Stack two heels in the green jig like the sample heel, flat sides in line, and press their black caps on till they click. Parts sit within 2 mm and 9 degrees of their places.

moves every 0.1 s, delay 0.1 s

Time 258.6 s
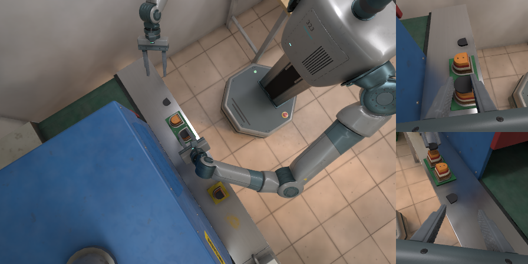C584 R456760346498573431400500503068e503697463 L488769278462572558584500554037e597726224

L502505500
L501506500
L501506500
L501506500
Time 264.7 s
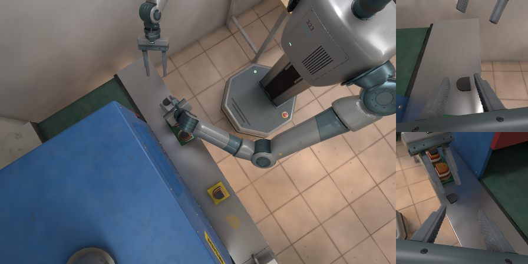C584 R456760346498573431400500503068e503697463 L465778319454572551574500567053e576732253

hold
hold
L497508504500501501500
L494517507500502501500
L493524509500503500500
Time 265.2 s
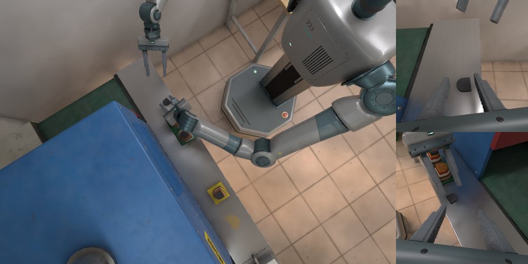C584 R456760346498573431400500503068e503697463 L464780320454572552575500566053e575733254

L495524507
L498520504
L500515501
L501509500
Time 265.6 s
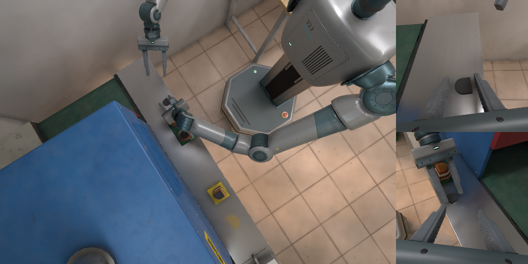C584 R456760346498573431400500503068e503697463 L463788322455572553576500565053e574734259

hold
hold
hold
hold
hold
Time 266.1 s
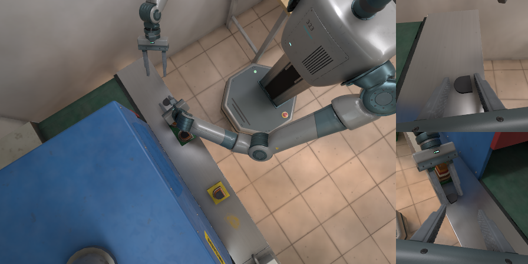C584 R456760346498573431400500503068e503697463 L463789322455572553576500565053e574734259

hold
L501497500
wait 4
L501499499500500500460
L501499499500500500460
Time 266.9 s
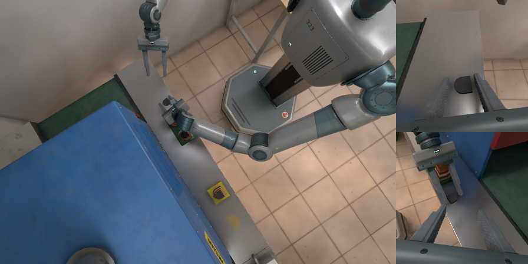C584 R456760346498573431400500503068e503697463 L462789322455572553576500565052e574734259

L501499500500500500462
hold
L502495499
L503487498
L505477493500501501500
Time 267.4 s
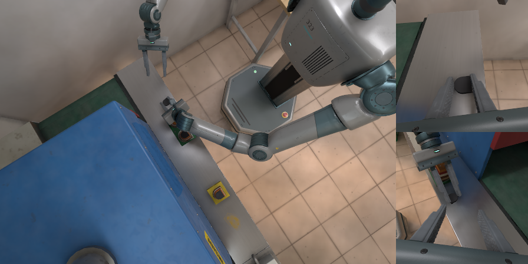C584 R456760346498573431400500503068e503697463 L463788322455572553576500565037e574734259

L508468487500503500500
L512463478500506500500
L516460470500508500500
L520462465500509500500
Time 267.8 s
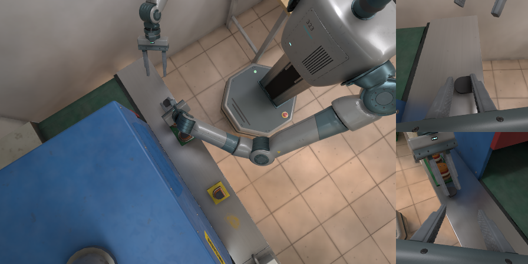C584 R456760346498573431400500503068e503697463 L465778317457572554578500562037e575730251

L523466460500508500500
L523472459501507500500
L522481461
L518491468
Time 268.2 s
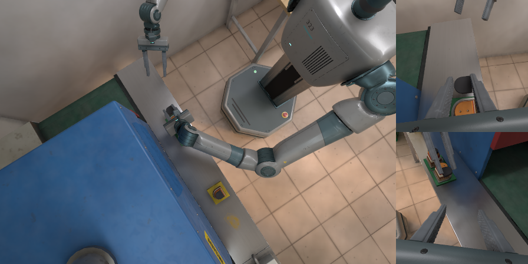C584 R456760346498573431400500503068e503697463 L472768304461572557583500555037e580727239

L513501477
L508506487
hold
hold
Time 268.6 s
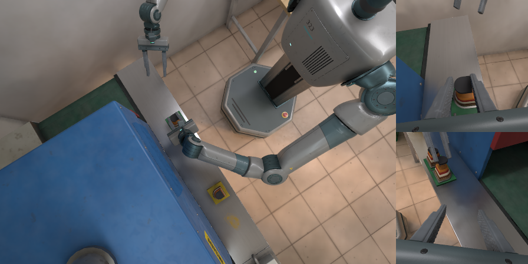C584 R456760346498573431400500503068e503697463 L476768297462572558584500554037e583727236

hold
L502499499
hold
hold
L501501500
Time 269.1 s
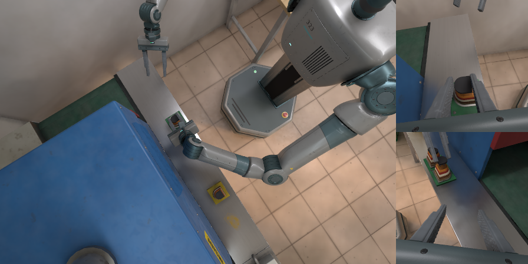C584 R456760346498573431400500503068e503697463 L476768296462572558584500554037e584727236

L501504500
L501506500
L502506499
L502506499
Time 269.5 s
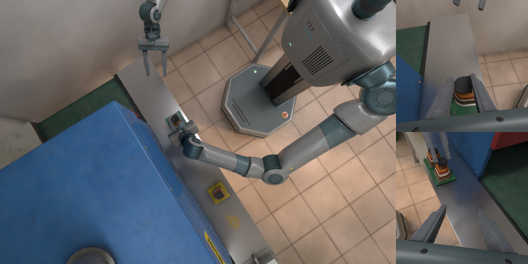C584 R456760346498573431400500503068e503697463 L476770297462572558584500554037e584728236

L502506499
L501506500
L501506500
L501505500
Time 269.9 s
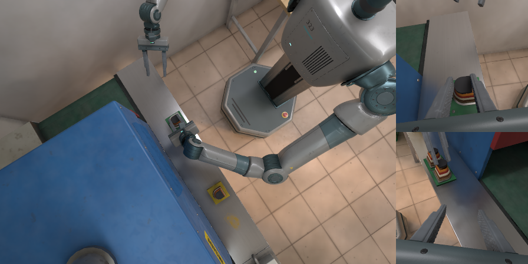C584 R456760346498573431400500503068e503697463 L476772296462572558584500554037e584729237

L501504500e498498500
hold
hold
hold
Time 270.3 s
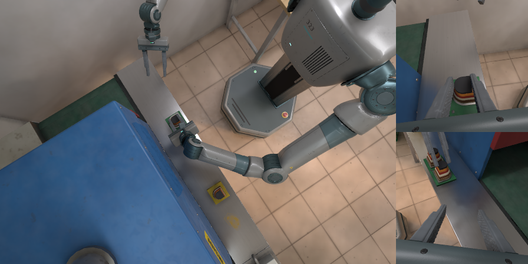C584 R456760346498573431400500503068e503697463 L476773296462572558584500554037e584728236

L501500499499500500510
L501500499499500500507
hold
hold
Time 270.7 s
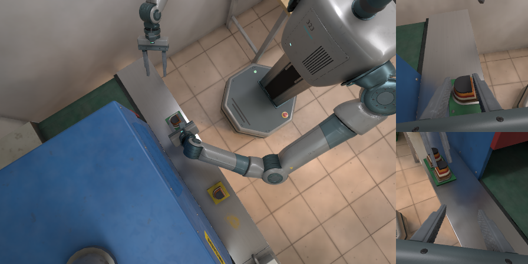C584 R456760346498573431400500503068e503697463 L476774296462572558584500554044e584728236

hold
L502494500
L502490501
L502489501
hold
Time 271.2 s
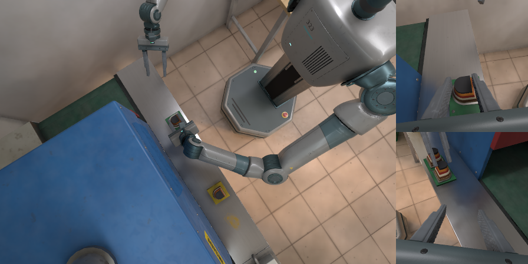C584 R456760346498573431400500503068e503697463 L476772296462572558584500554044e584727236

L502496500
hold
hold
L501499499500500500460
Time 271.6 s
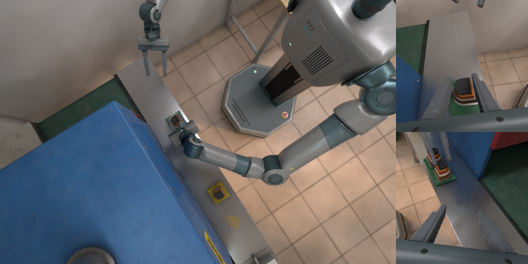C584 R456760346498573431400500503068e503697463 L476771297462572558584500554044e584727236

L501499500500500500460
L501499500500500500460
L501499500500500500490
L502500500
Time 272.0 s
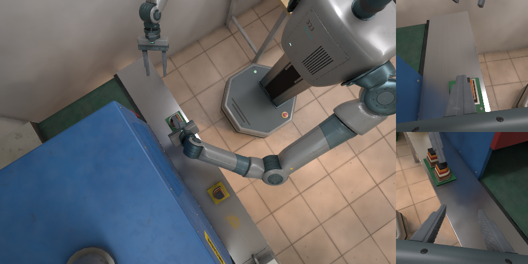C584 R456760346498573431400500503068e503697463 L476771297462573558584500554000e584727236

L502503500
L502507500
L501513499
L501517500
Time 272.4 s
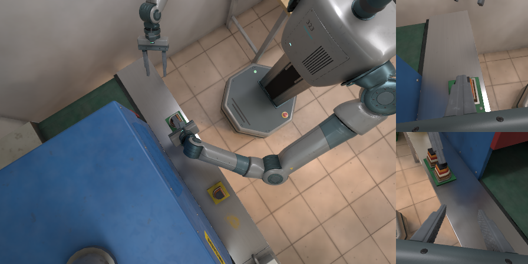C584 R456760346498573431400500503068e503697463 L476772297462572558584500554000e584728236

L501522499
L501525500
L501525500
L501522499
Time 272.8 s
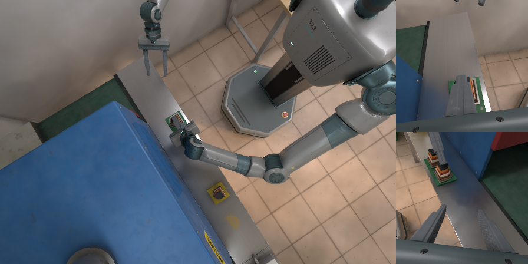C584 R457759346497573431400500503068e503697463 L476772297461570559584501554000e584729237

L501515500
L501506500
L501497500
L501491500
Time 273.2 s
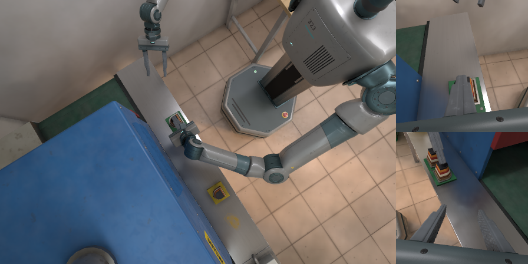C584 R456760346498573431400500503068e503697463 L476772296462571559584500554000e584728236

L501490500
L502490501
hold
hold
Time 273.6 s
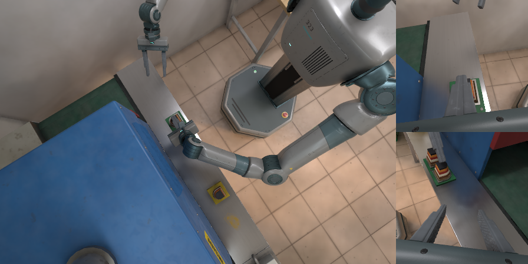C584 R456760346498573431400500503068e503697463 L476770297462572558584500554000e584727235

hold
hold
hold
L509492501501500500540
L518485502501500500540
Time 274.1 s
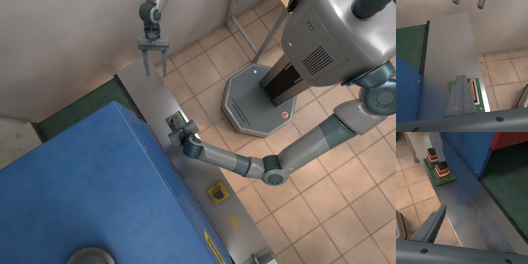C584 R456760346498573431400500503068e503697463 L476769297462572558584500554019e584727235

L531476504500500500540
L541470506500500500530
L549465509
L554463510
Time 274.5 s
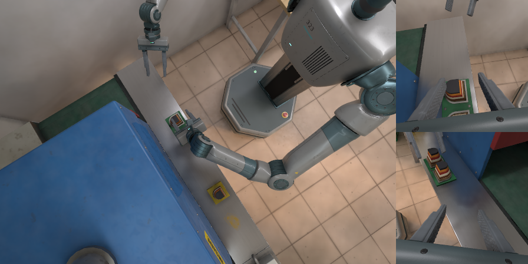C584 R456760346498573431400500503068e503697463 L488761298462573557584500555070e591727229

L553466511
L548470510
L539478508
L529484506
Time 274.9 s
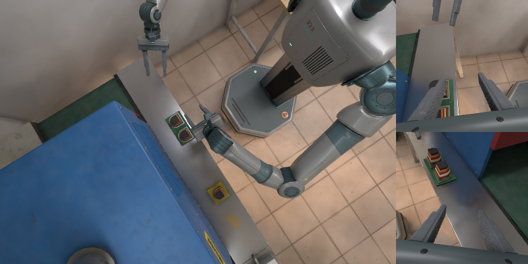C584 R456760346498573431400500503068e503697463 L504751302462572557583500555070e600727222

L518491503
hold
hold
hold
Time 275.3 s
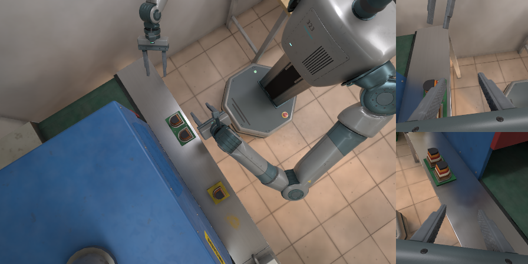C584 R456760346498573431400500503068e503697463 L508749303462572558584500555070e602726221

hold
hold
hold
hold
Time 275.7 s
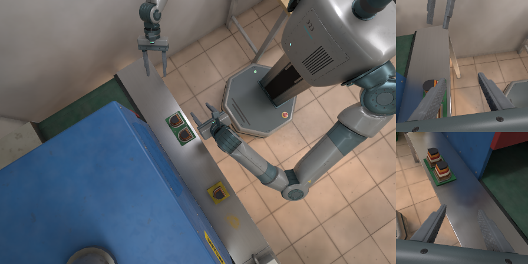C584 R456760346498573431400500503068e503697463 L508749303463572558584500555070e602726221

hold
hold
hold
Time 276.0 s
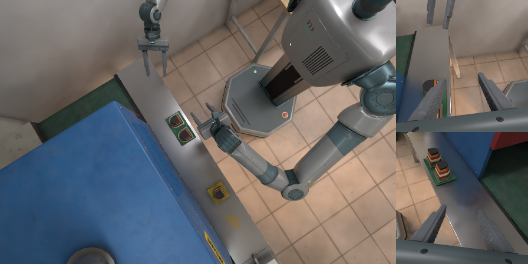C584 R456760346498573431400500503068e503697463 L508749303463572558584500554070e602726221

hold
hold
L501499500
done
